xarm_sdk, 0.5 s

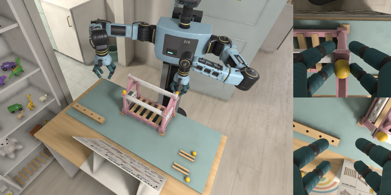R 422 -354 319, 0 0 -100, -15 99 0, 35, tips 19 -25 131, 19 26 131, -19 25 131, -19 -25 131. L 325 53 223, 0 0 -100, 26 97 0, 17, tips 19 16 131, 19 -17 131, -19 -17 131, -19 18 132. Base. Camera 1089 28 961, -66 -14 -74, -26 96 5
right.set_servo_cartesian([422.0, -354.0, 319.2, -179.9, -0.1, -171.4])
right.set_gripper_position(264)
right.move_thumb(18.6, -25.3, 130.8)
right.move_index(18.6, 25.6, 131.3)
right.move_middle(-18.6, 25.4, 130.7)
right.move_ring(-18.6, -25.3, 131.4)
left.set_servo_cartesian([324.6, 53.0, 223.2, 179.8, 0.0, 165.1])
left.set_gripper_position(127)
left.move_thumb(18.5, 16.2, 130.8)
left.move_index(18.6, -16.6, 131.3)
left.move_middle(-18.6, -17.3, 131.0)
left.move_ring(-18.6, 17.5, 131.6)
base.move(0.0, 0.0, 0.0)

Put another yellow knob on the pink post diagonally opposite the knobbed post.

right.set_servo_cartesian([421.9, -354.0, 319.3, -179.8, -0.1, -171.4])
right.move_index(18.6, 25.3, 131.3)
right.move_middle(-18.6, 25.8, 131.5)
right.move_ring(-18.6, -26.0, 130.8)
left.set_servo_cartesian([324.2, 52.8, 215.2, 179.8, 0.1, 165.1])
left.move_thumb(19.3, 16.7, 131.2)
left.move_index(18.6, -16.5, 131.5)
left.move_middle(-18.6, -10.6, 128.7)
left.move_ring(-18.6, 10.0, 128.6)
